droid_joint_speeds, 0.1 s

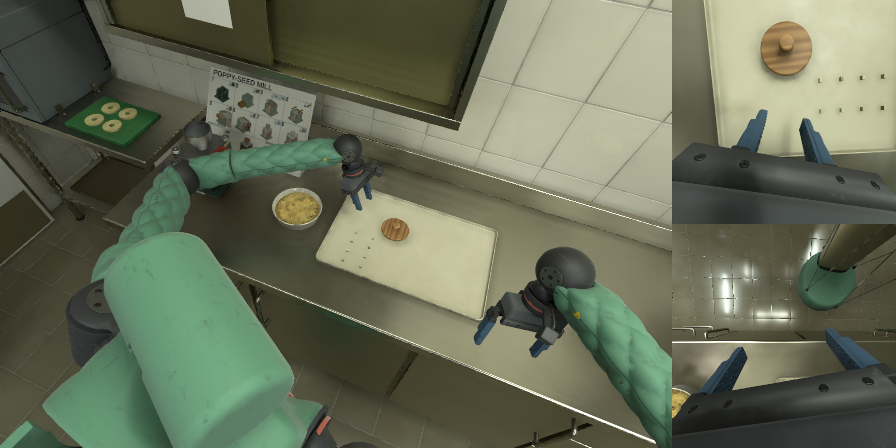R joints 105 79 -92 133 -65 107 -145, 469 -389 269, -29 0 -96, -36 92 11, 110. L joints 67 40 -67 100 -97 82 -43, 805 101 88, 5 -35 -94, -99 13 -10, 46. Torso joints 667. Base. Camera 35 -197 999, 55 28 -79, 51 -86 5

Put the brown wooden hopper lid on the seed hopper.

[0.00, 0.00, 0.00, 0.00, 0.00, 0.00, 0.01, 0.00, -0.02, -0.38, 0.00, -0.13, -0.15, -0.12, 0.86, 0.58, 0.000, 0.000, 0.000, 0.00]
